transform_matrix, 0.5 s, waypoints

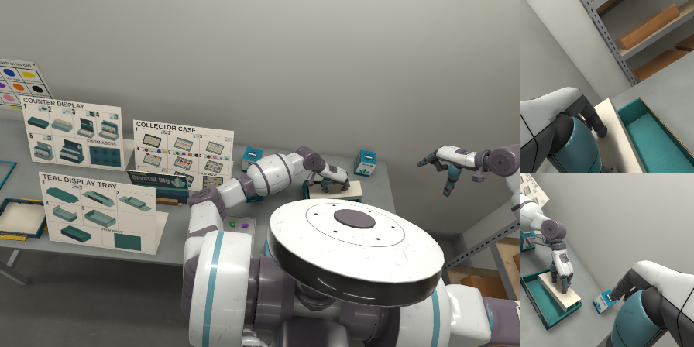R 502 -474 415, 0 0 -100, 87 49 0, 78, tips 21 -11 153, 22 121 155, 9 54 93. L 623 -230 88, 2 -24 -97, -8 97 -24, 33, tips 21 -21 153, 21 -94 154, 8 -55 83. Base. Camera -183 161 1269, 58 -3 -81, 7 -99 9
right matrix: -0.494 0.869 -0.001 0.502 0.869 0.494 0.002 -0.474 0.002 0.001 -1.000 0.415; gripper: 0.078; thumb: 0.021 -0.011 0.153; index: 0.022 0.121 0.155; middle: 0.009 0.054 0.093
left matrix: -0.997 -0.082 0.017 0.623 -0.083 0.967 -0.240 -0.230 0.003 -0.241 -0.971 0.088; gripper: 0.033; thumb: 0.021 -0.021 0.153; index: 0.021 -0.094 0.154; middle: 0.008 -0.055 0.083
base: 0.000 0.000 0.000

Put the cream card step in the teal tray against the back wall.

right matrix: -0.494 0.869 -0.001 0.502 0.869 0.494 0.003 -0.475 0.003 0.001 -1.000 0.414; gripper: 0.079; index: 0.022 0.127 0.153; middle: 0.008 0.054 0.093
left matrix: -0.996 -0.085 0.004 0.630 -0.085 0.992 -0.093 -0.221 0.004 -0.093 -0.996 0.054; gripper: 0.018; thumb: 0.022 -0.026 0.153; index: 0.021 -0.089 0.154
base: 0.000 -0.001 0.000
